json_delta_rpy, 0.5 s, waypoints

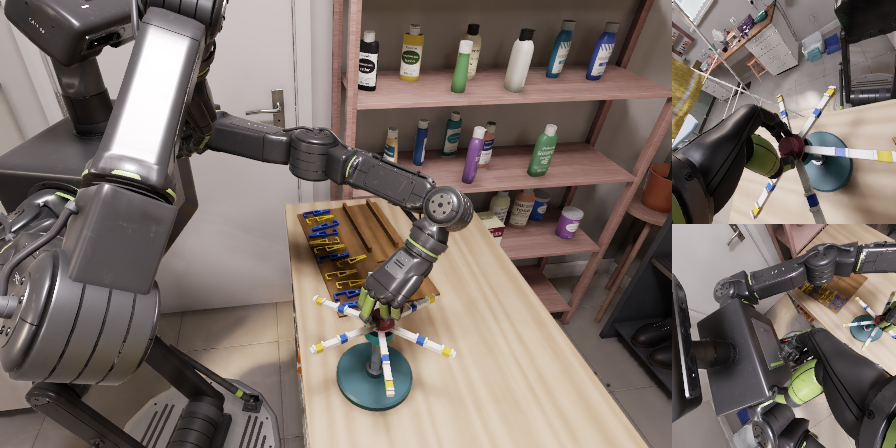R 171 -92 528, -82 1 -57, 42 68 -60, 49, tips 15 15 124, 21 79 125, 4 79 125, -12 80 122, -27 82 110. L 511 -71 186, 0 0 -100, 74 67 0, 26, tips 16 -26 124, 23 -67 125, 6 -66 125, -10 -42 56, -22 -42 51. Base. Camera 487 -596 759, -9 80 -59, 99 13 2

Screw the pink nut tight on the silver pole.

{"right": {"position": {"x": 0.4, "y": -0.4, "z": -0.1}, "grip": 0.52, "thumb": {"thumb_x": 0.0, "thumb_y": -0.3, "thumb_z": 0.0}, "index": {"index_x": 0.0, "index_y": 0.2, "index_z": -0.1}, "middle": {"middle_x": 0.0, "middle_y": 0.1, "middle_z": 0.1}, "ring": {"ring_x": 0.0, "ring_y": -0.1, "ring_z": 0.0}, "little": {"little_x": 0.2, "little_y": -0.1, "little_z": 0.1}}, "left": {"position": {"x": -0.8, "y": -0.7, "z": -0.2}, "rotation": {"roll": 0.3, "pitch": -0.4, "yaw": 15.1}, "grip": 0.40, "thumb": {"thumb_x": 0.1, "thumb_y": 6.4, "thumb_z": 0.4}, "index": {"index_x": 0.2, "index_y": -6.3, "index_z": 0.0}, "middle": {"middle_x": 0.0, "middle_y": -8.4, "middle_z": 0.1}, "ring": {"ring_x": 0.0, "ring_y": 2.0, "ring_z": 2.0}, "little": {"little_x": 0.0, "little_y": 1.0, "little_z": 2.0}}}
